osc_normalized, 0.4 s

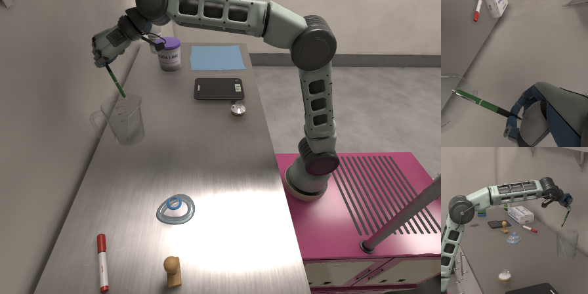R 991 -89 281, 62 -32 -71, 50 87 5, 0, tips 15 29 90, 16 45 92, 5 37 55, -9 35 48, -18 35 44. Camera 695 560 619, -5 -69 -72, -100 4 3

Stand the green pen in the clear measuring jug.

[0.100, -0.019, 0.018, -0.100, -0.146, 0.184, 1.00, 0.000, 0.000, 0.000, 0.000, 0.000, 0.000, 0.000, 0.000, 0.000, 0.000, 0.000, 0.000, 0.000, 0.000, 0.000]
